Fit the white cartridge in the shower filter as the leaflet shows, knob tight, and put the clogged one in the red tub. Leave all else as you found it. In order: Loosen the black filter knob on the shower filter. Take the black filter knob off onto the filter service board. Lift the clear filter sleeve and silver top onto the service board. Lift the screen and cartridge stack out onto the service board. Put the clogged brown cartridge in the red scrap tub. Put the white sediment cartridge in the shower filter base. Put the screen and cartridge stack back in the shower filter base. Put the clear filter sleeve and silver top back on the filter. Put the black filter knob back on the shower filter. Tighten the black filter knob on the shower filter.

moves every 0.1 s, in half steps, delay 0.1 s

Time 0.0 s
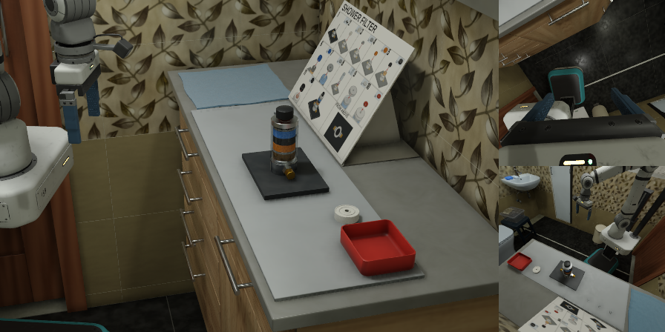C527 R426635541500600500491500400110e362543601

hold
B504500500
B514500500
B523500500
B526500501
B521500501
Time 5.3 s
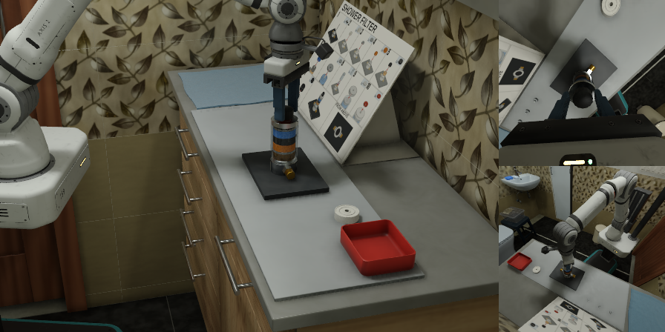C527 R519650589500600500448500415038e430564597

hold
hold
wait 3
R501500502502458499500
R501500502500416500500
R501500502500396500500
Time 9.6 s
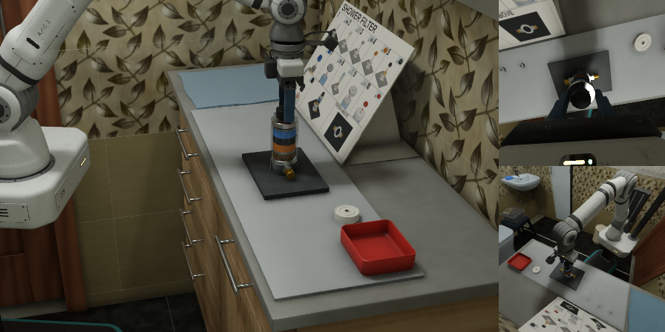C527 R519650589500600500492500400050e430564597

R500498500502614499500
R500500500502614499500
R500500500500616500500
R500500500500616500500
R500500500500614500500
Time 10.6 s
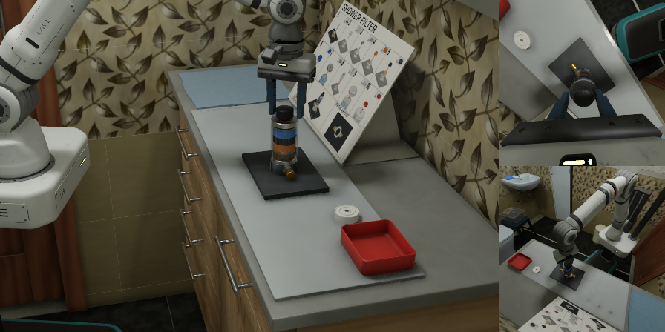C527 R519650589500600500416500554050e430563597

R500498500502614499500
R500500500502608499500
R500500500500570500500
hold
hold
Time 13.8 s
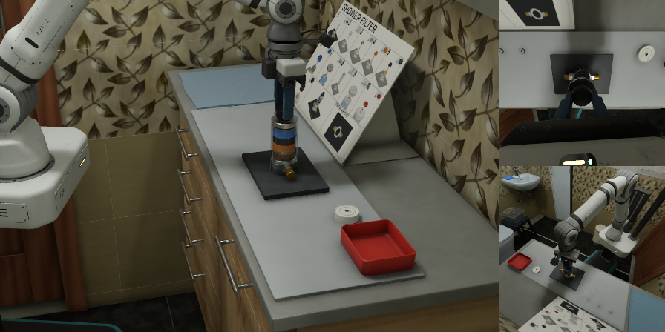C527 R518650589499600500550500414034e429563597

R507498503502384499500
R507498503502382499500
R505498504502382499500
R505498504500384500500
R502498503500384500500
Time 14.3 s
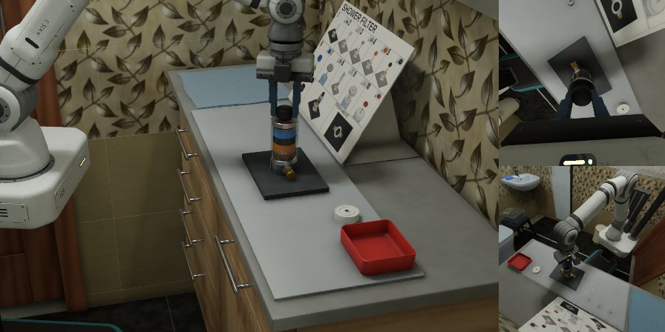C527 R518650589500600500600500499034e429563597

R502498503500384500500
R500498504500384500500
R500498504500384500500
R499498503500390500510
R499498503500428500509
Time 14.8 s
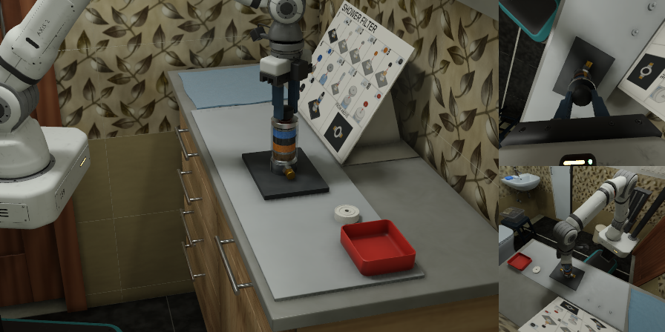C527 R519650589500600500553500585034e430563597

hold
hold
R499500498500506500507
R499500498500544500500
R500500500500588500500
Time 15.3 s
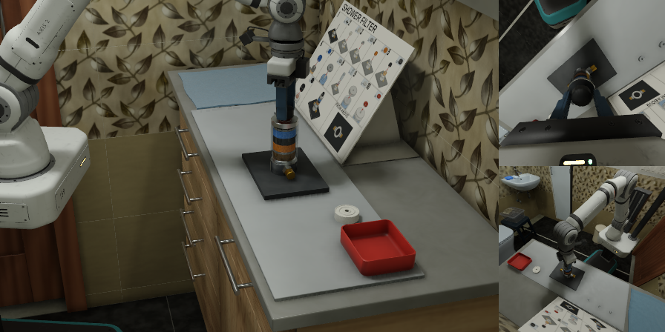C527 R519650589500600500538500593045e429563597

R500500500500610500500
R500500500500614500500
R500500500500616500500
R500498500500616500500
R498500501500614500500
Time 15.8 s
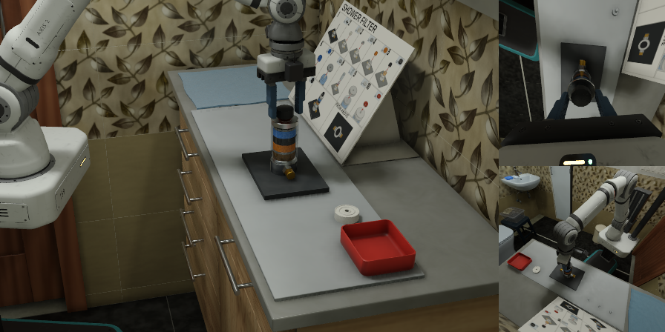C527 R519650589500600500598500520050e430563597

R498500501502614499500
R500500500502614499500
R500498500500614500500
R500500500501614502500
R500500500501616502500
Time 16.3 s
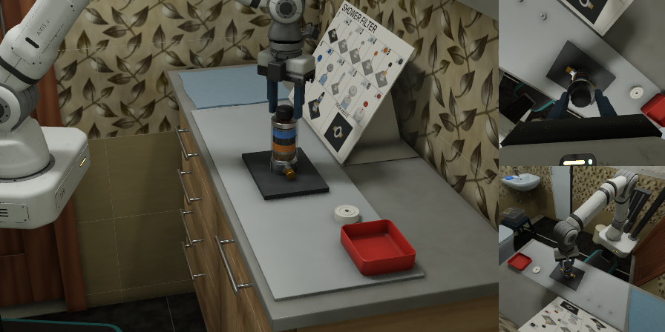C527 R519649589500600500568500427050e429563597

R499500498500616500500
R500498500500614500500
R498498501502614499500
R500500500502616499500
R500500500500616500500
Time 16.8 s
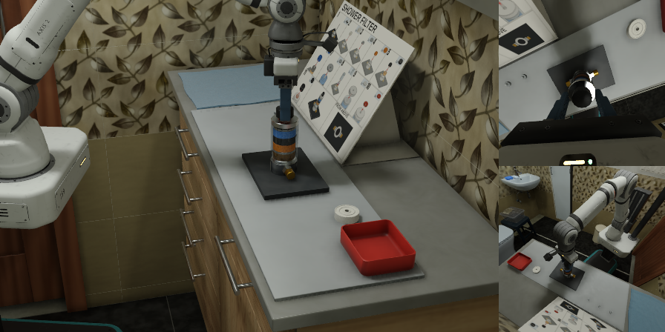C527 R519650589500600500472500404050e429563597

R500500500500614500500
R500500500500614500500
R500500500502614499500
R500498500502614499500
R500498500500614500500
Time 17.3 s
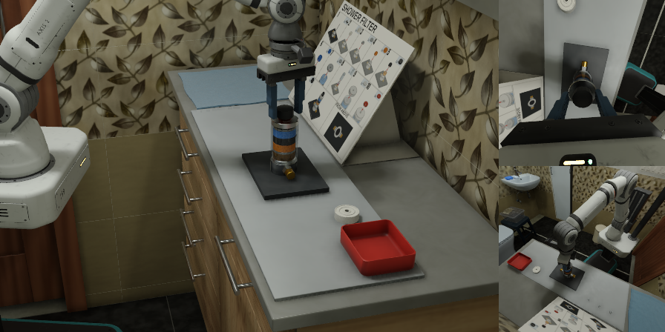C527 R519650589500600500403500474050e429563597

R500500500501616502500
R498500501502616499500
R499500498500614500500
R499498498500614500500
R501500502500614500500
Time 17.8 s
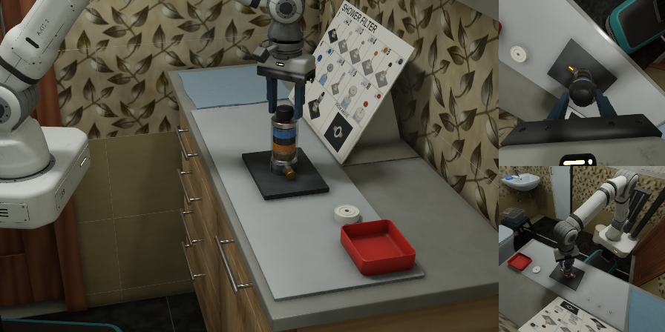C527 R519649589500600500436500576050e430563597

R500500500500608500500
R498498501500570500500
hold
R500500500
R500500500500500500474
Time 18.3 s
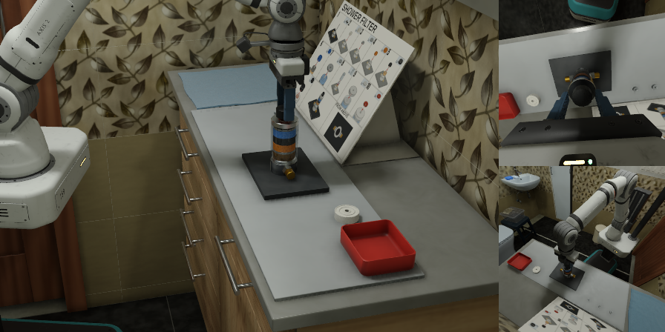C527 R519649589500600500482500598050e429563597

hold
hold
hold
hold
hold
